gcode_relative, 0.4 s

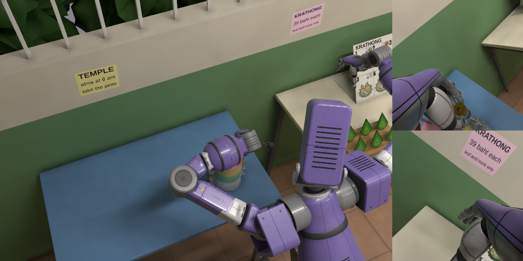R 544 -466 294, 0 0 -100, 100 0 0, 96, tips 15 -12 123, 21 106 124, 4 106 125, -13 107 122. L 453 68 183, 0 0 -100, -95 32 0, 22, tips 15 -26 125, 24 -63 126, 6 -63 126, -10 -40 66. Base. Camera -338 601 1502, 57 -23 -79, -40 -92 -2

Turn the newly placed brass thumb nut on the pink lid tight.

T2 G91 G1 X-0.4 Y0.1 Z0.0 A0.0 B0.0 C-0.5 S3.8
T2 M100 (thumb) 3.0 -19.1 -8.4
T2 M100 (index) -1.4 10.0 -4.1
T2 M100 (middle) -0.7 9.3 -4.9
T2 M100 (ring) 0.0 -0.1 -4.8
